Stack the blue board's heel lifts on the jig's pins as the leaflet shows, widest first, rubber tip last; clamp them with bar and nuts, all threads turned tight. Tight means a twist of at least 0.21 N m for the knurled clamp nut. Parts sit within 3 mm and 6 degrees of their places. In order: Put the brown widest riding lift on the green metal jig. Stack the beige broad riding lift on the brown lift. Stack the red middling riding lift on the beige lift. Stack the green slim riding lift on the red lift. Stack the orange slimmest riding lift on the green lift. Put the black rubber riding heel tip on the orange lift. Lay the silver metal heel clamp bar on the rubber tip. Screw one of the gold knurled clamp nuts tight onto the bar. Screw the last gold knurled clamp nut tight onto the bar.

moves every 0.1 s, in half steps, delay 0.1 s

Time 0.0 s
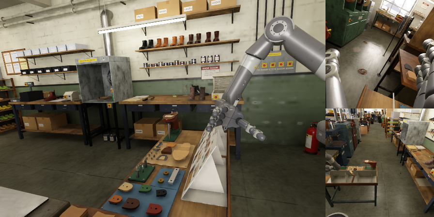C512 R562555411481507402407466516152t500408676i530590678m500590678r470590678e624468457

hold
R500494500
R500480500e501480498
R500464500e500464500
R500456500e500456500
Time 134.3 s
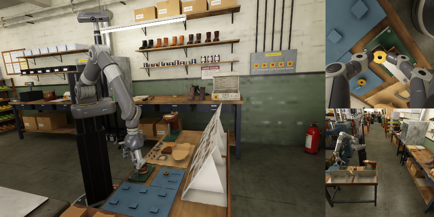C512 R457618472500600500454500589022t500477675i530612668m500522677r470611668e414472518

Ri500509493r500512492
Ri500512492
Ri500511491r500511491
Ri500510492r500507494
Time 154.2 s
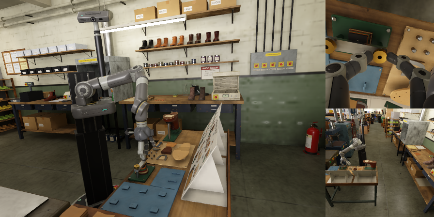C512 R466617496500600500516500599026t500475676i530612667m500523678r470617663e455504584

R500498500500424500500t500493500i500501499m500506500r500501500
R501496498500404500500t500495500i500507495m500506500r500504497e490462476
R500498500500396500500m500504500r500505495
R500500500500394500500i500510492r500506495
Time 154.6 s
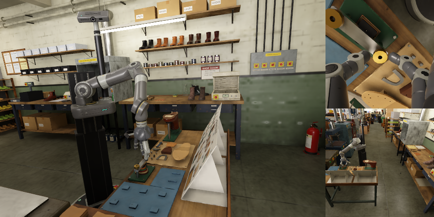C512 R466617496500600500457500590037t500469676i530613667m500529678r470619662e454497580

R500500500500392500500i500509493
R500498500500390500500i500508493
R500498500500390500500i500505495r500501499
R500500500500390500500
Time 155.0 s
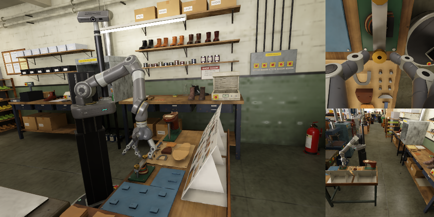C512 R466617496500600500402500517038t500468676i530624658m500530678r470624657e449485570

R500500500500392500500i500501499e478466465
R500498500500392500500
R499498502500390500500
R500498500500390500500
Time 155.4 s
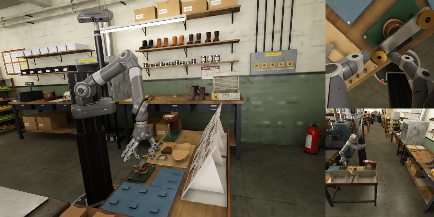C512 R466617496500600500416500446038t500468676i530625657m500530678r470623658e445479564

R498500499500392500500r500502498
R500500500502392501500
R500500500502390501500
R498498499500390500500
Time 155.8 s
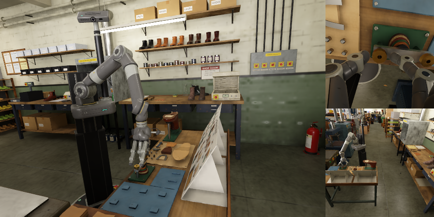C512 R466617496500600500495500400038t500468676i530625657m500530678r470623659e437471552

R498498499500392500500r500503497e474484463
R500500500500392500500
R500500500500390500500
R498500499502390501500
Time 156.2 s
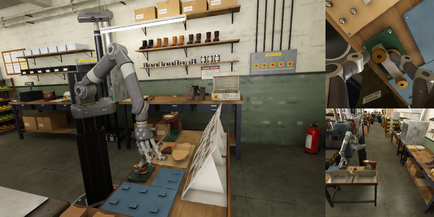C512 R466617496500600500564500423038t500468676i530625657m500530678r470623659e432469545

R500498500502392501500
R500500500500392500500
R499500502500390500500
R497500501500390500500e475498468
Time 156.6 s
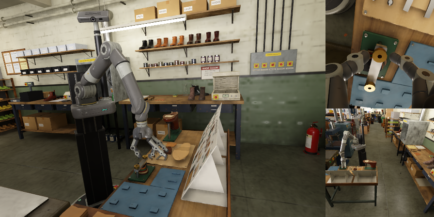C512 R466617496500600500600500497038t500468676i530625657m500530678r470622659e425467536

R498500499500392500500
R500500500500392500500
R501500498500392500500
R500500500502392501500
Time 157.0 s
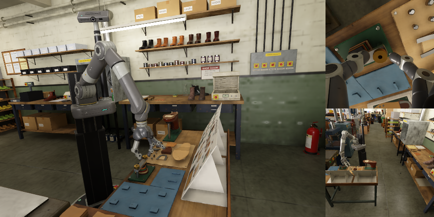C512 R466617496500600500568500573038t500468676i530625657m500530678r470622659e419466529

R500500500502392501500
R500500500500390500500e478506471
R500500500500390500500
R500500500500402500500
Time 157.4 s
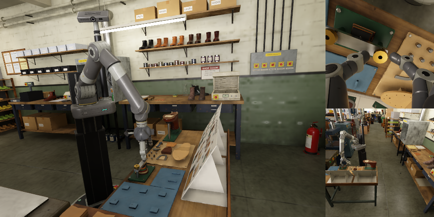C512 R466617496500600500489500599038t500468676i530625657m500530678r470622659e413468521

R501500498501444498500
R500500500501482498500
hold
hold
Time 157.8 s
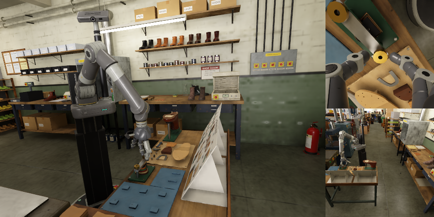C512 R466617496500600500454500589038t500468676i530625657m500530678r470622659e410469517

Rt500507500m500491500
Rm500489499
Rm500489498
Rm500488497
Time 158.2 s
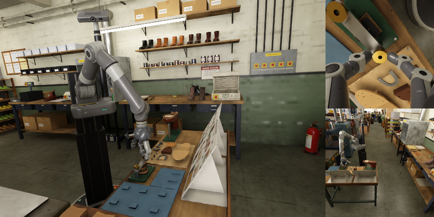C512 R466617496500600500455500589027t500473676i530625657m500524678r470622659e410469517

Rt500502500m500487496
Rt500504500
Rt500505500
Rt500507499
Rt500508498
Rt500508497
hold
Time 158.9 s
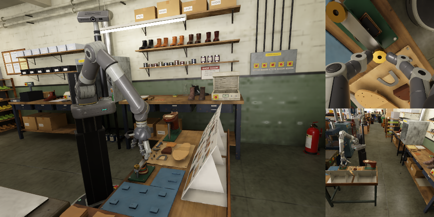C512 R466617496500600500455500589024t500475677i530625657m500522678r470622659e410469517

hold
R500500500500550500500
R500500500500598500500
R500500500500614500500
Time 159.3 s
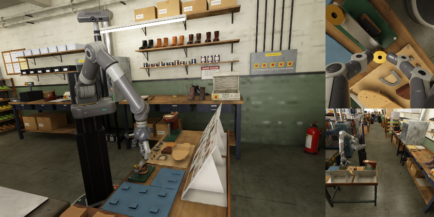C512 R466617496500600500469500595024t500476676i530625657m500523678r470622659e411468518

R500500500500614500500e533492540
R500500500500612500500
R500500500499614502500
R501500498500614500500
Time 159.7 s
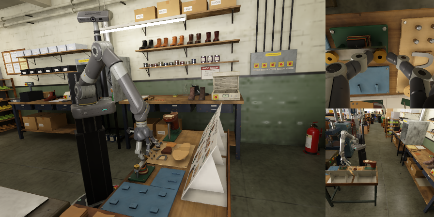C512 R466617496500600500562500578024t500475676i530625657m500522678r470622659e419467528

R499500497500614500500
R498500499500612500500
R499500497500612500500
R499500497500612500500e532506542
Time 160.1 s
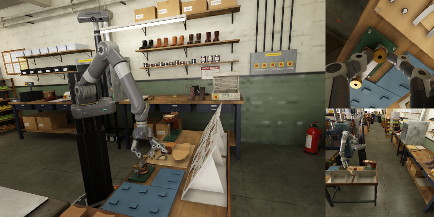C512 R466617496500600500600500502024t500475676i530625657m500522678r470622659e425467535

R498500499500612500500
R498500499499614502500
R498500499499614502500
R498500499500612500500
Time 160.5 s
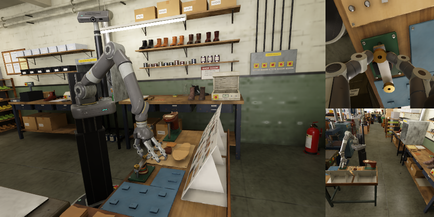C512 R466617496500600500573500432024t500475676i530625657m500522678r470622659e430468543

R498500499500612500500
R498500499500614500500
R498500499500614500500
R498500499500612500500e533526549
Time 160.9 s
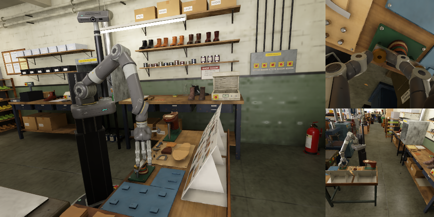C512 R466617496500600500494500400024t500475676i530625657m500522678r470622659e437471552

R498500499500612500500
R497500501499612502500
R497500501499612502500t500501499r500502499
R500500500500612500500t500502499
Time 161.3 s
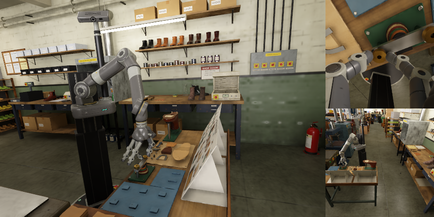C512 R466617496500600500420500440024t500475676i530625657m500522678r470622659e444478562

R500500500500612500500t500503499
R502500501500610500500t500506498
R502500501500610500500t500508498
R500500500500608500500t500509498e521548542
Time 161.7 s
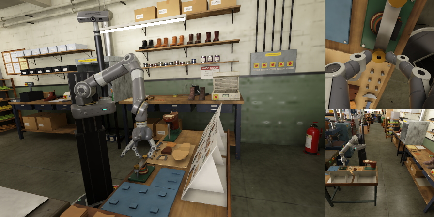C512 R466617496500600500403500522025t500473676i530625657m500521678r470624658e449486571

R501500498499606502500
R501500498499608502500t500502500
R500500500500606500500
R500500500500586500500t500502499
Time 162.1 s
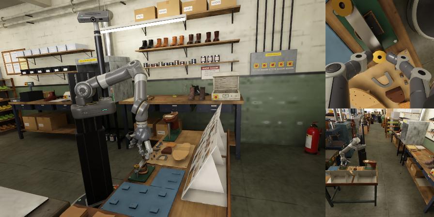C512 R466617496500600500451500587024t500475676i530625657m500522678r470624658e453496579

R501502498500558500500t500504498
R501500498500540500500t500505498
R499500497500536500500t500506498
R499500497500536500500
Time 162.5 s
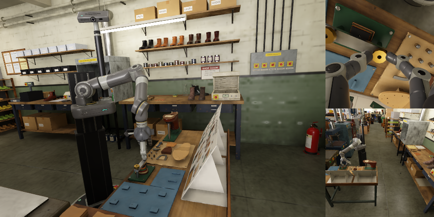C512 R466617496500600500501500600024t500474676i530625657m500522678r470624658e455502583

R499500497500536500500e508542523
R499500497500526500500e510558524
hold
hold
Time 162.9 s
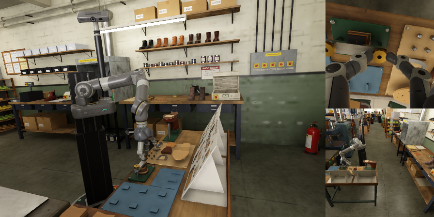C512 R466617496500600500527500596024t500474676i530625657m500522678r470624658e456511587

hold
Rt500501500m500492497
R499500497500494500500t500501500m500498499
R499500497500478500500t500499500m500501500
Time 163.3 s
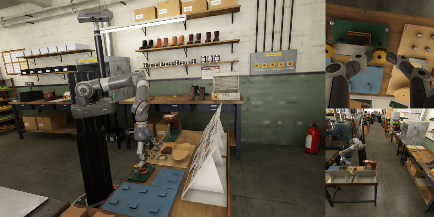C512 R466617496500600500527500596024t500474676i530625657m500522678r470624658e456511587

R498500499500460500500t500498500m500502500
R498498499500432500500t500496500m500503500
R498498499500406500500t500495500m500505500
R498498499498396499500m500505500
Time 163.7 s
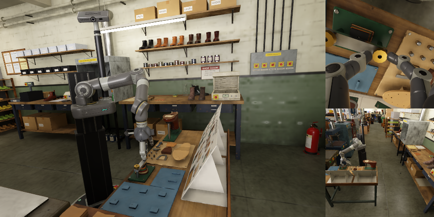C512 R466617496500600500496500600029t500473676i530625657m500524678r470624657e456507585

R500500500498394499500e491460481
R499500502500394500500r500501499
R500500500500396500500
R498498499500394500500
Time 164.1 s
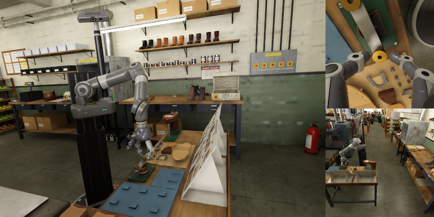C512 R466617496500600500424500565037t500469676i530625657m500529679r470624657e454497580

R500498500500392500500
R500498500500392500500
R500500500500392500500e481464468
R500500500500388500500
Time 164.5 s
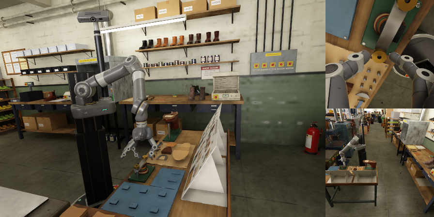C512 R466617496500600500402500478038t500469676i530625657m500529679r470625657e448485570

R499500502500386500500
R500498500500386500500
R498498499500386500500
R500498500500386500500
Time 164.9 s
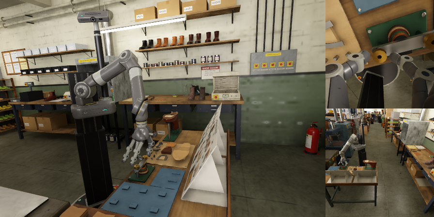C512 R466617496500600500445500416038t500469676i530625657m500529679r470625657e444478563

R500500500500386500500e474474459
R500500500500386500500
R500500500500384500500
R498498499500386500500
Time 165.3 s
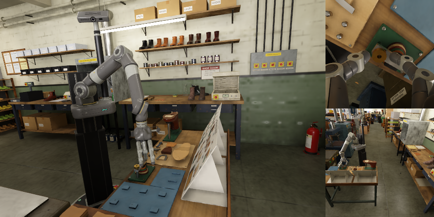C512 R466617496500600500541500409038t500469676i530625657m500529679r470625657e436471551

R498498499502386501500
R500498500500386500500e473488460
R500500500500386500500
R499500502500384500500
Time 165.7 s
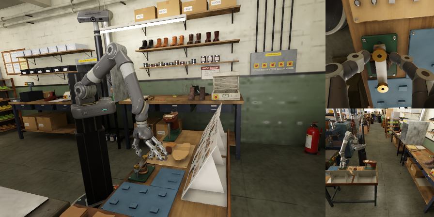C512 R466617496500600500593500464038t500469676i530625657m500529679r470625657e431468544

R498500499500386500500
R498500499500386500500
R500500500500386500500e474500465
R500500500500386500500
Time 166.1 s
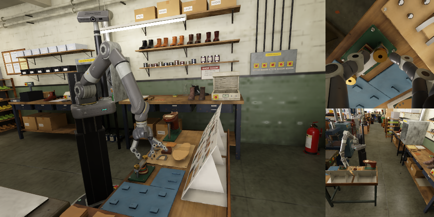C512 R466617496500600500586500551038t500469676i530625657m500529679r470625657e424466534

R500500500500386500500
R499500497500386500500
R500500500500386500500
R500500500500400500500e479504474
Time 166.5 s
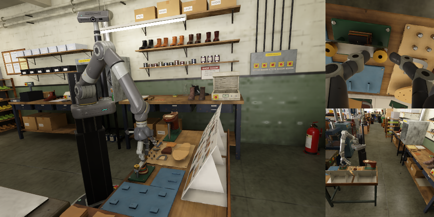C512 R466617496500600500504500600038t500469676i530625657m500529679r470625657e416467524

R500500500500444500500
hold
hold
Rt500505500m500497500
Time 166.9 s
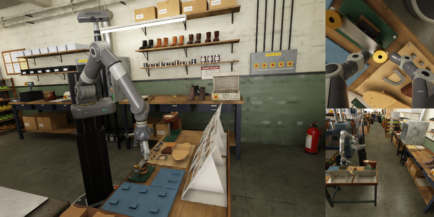C512 R466617496500600500468500595038t500469676i530625657m500529679r470625657e415467523

R500500500500500500500t500507500m500489499
Rt500506500m500489499
Rm500488498
Rm500487497
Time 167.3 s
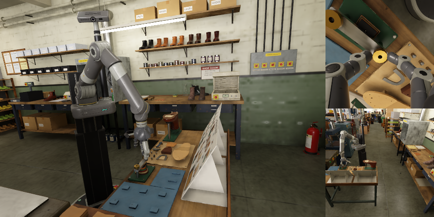C512 R466617496500600500468500595027t500474676i530625657m500524679r470625657e415467523

Rt500504499m500487496
Rt500505498
Rt500507497
Rt500509497
Rt500509497
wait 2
R501500498500548500500
R500500500500596500500
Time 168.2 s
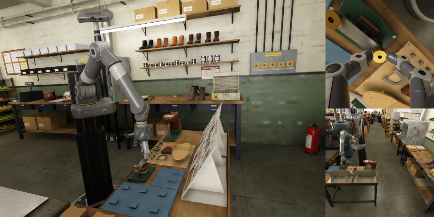C512 R466617496500600500473500596025t500475676i530625657m500523679r470625657e415467523

R500500500500612500500
R498500499500612500500
R499500497500610500500
R501500498500610500500e532500542
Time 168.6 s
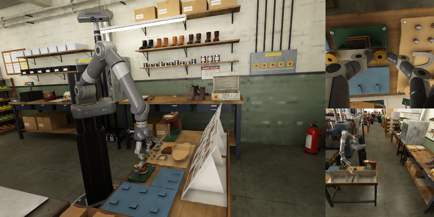C512 R466617496500600500554500584025t500475676i530625657m500523679r470625657e420467529

R500500500499610502500
R498500499499612502500
R498500499500610500500
R498500499500610500500
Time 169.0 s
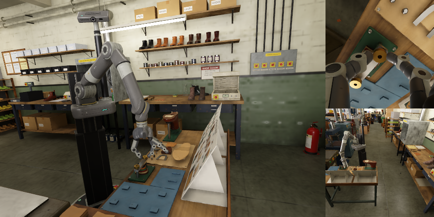C512 R466617496500600500600500504025t500475676i530625657m500523679r470625657e428467539

R498500499500610500500
R498500499500610500500
R498500499499610502500e534516547
R498500499499610502500
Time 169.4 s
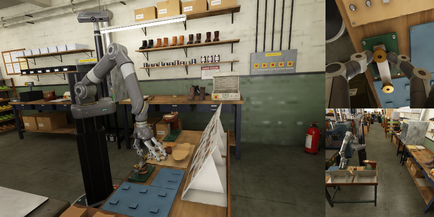C512 R466617496500600500575500434025t500475676i530625657m500523679r470625657e432469545

R498500499500610500500
R498500499500610500500e531524546
R498500499500610500500
R498500499499610502500
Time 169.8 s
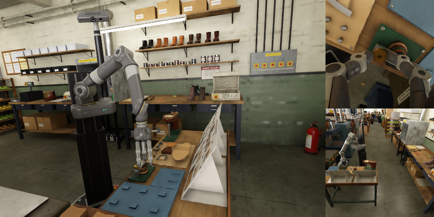C512 R466617496500600500489500401025t500475676i530625657m500523679r470625657e441475558

R498500499500610500500
R498500499500610500500
R498500499500610500500t500501500e528540547
R500500500500610500500t500502500
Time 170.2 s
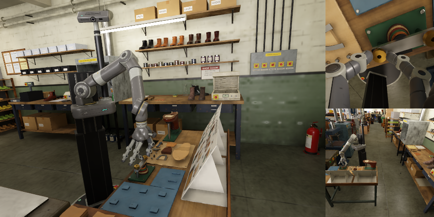C512 R466617496500600500425500434025t500474676i530625657m500522679r470625657e445480565

R500500500499610502500t500504500
R502500501500610500500t500507499
R502500501500608500500t500509498
R501502503500606500500t500510497
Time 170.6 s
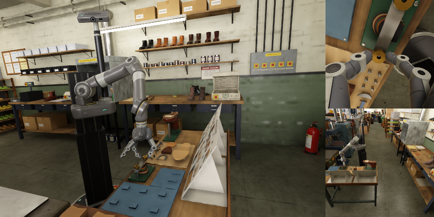C512 R466617496500600500401500514024t500474677i530625657m500521678r470625657e451489574

R502502501500604500500e517548536
R502500501500604500500
R502500501500606500500t500500499
R502500501500606500500
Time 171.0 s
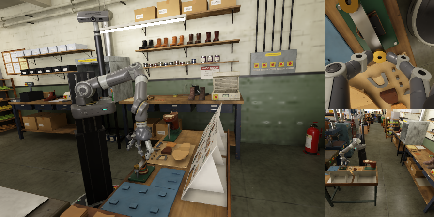C512 R466617496500600500442500581024t500475676i530625657m500523679r470625657e454499581

R502500501500604500500
R501502498500604500500e508548523
R499500497500578500500t500504498
R500500496500534500500t500505498
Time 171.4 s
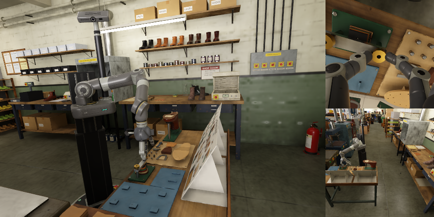C512 R466617497500600500516500599024t500473676i530625657m500521678r470625657e456509587

hold
hold
Rt500501501m500490497
R497500497500496500500t500501500m500495498
R497500497500492500500t500500499m500501500
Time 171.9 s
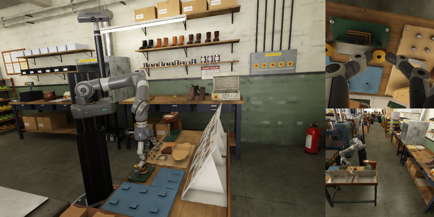C512 R466617497500600500524500597024t500474676i530625657m500521678r470625657e456511587

R498500495500480500500t500499499m500502500
R499502497500460500500t500497500m500502500
R498502499500430500500t500495500m500503500
R496502498499406502500t500495500m500506499
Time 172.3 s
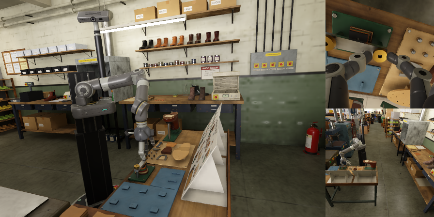C512 R466617496500600500508500600028t500473675i530625657m500524678r470625657e456509586

R498500499498396499500t500497500m500506499e493462482
R500500500500396500500
R500500500500396500500m500501500
R500498500500394500500
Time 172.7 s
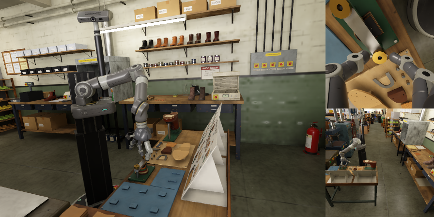C512 R466618496500600500430500571038t500469675i530625657m500530678r470625657e454497580

R497498501500392500500
R499500502500392500500
R500500500500390500500e484462467
R501498498500390500500
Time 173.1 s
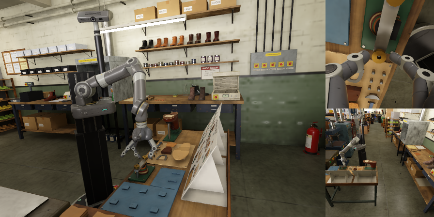C512 R466618496500600500400500506038t500469675i530625657m500529678r470625657e451490574

R500498500500390500500
R500500500500390500500
R500500500500390500500
R500498500500390500500e475468461
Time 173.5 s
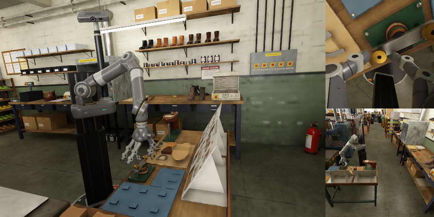C512 R466618496500600500438500421038t500469675i530625657m500529678r470625657e445479563

R500498500500392500500
R499500502502390501500
R498500499502390501500
R498498499500390500500
